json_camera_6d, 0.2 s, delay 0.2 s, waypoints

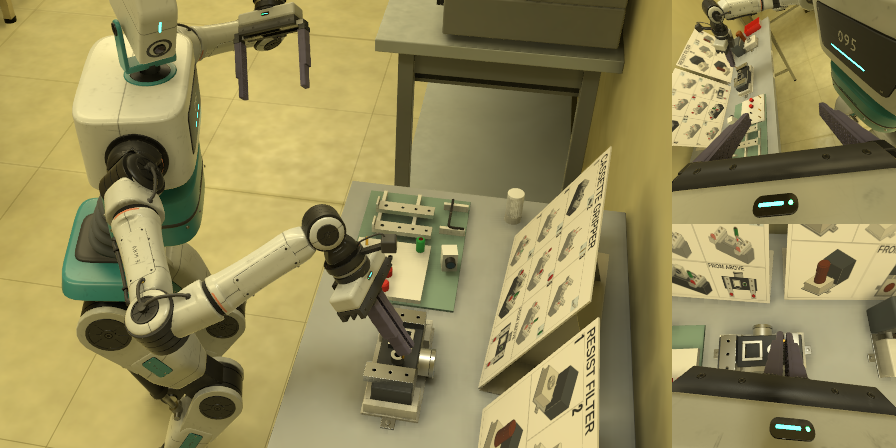R 113 202 1534, 51 76 40, -37 62 -70, 5. L -127 -279 1878, 6 98 -18, -92 12 37, 128. Base. Camera 1269, -2 -76 -65
{"right": {"position": [0.113, 0.202, 1.534], "rotation": [0.777, -0.208, -0.595, -0.369, 0.616, -0.696], "gripper": 0.005}, "left": {"position": [-0.127, -0.279, 1.878], "rotation": [-0.385, -0.142, -0.912, -0.921, 0.122, 0.370], "gripper": 0.128}, "base": [0.000, 0.000, 0.000]}

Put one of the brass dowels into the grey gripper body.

{"right": {"position": [0.119, 0.224, 1.524], "rotation": [0.773, -0.212, -0.598, -0.373, 0.610, -0.699], "gripper": 0.000}, "left": {"position": [-0.128, -0.279, 1.877], "rotation": [-0.385, -0.142, -0.912, -0.921, 0.121, 0.370], "gripper": 0.128}, "base": [0.000, 0.000, 0.000]}
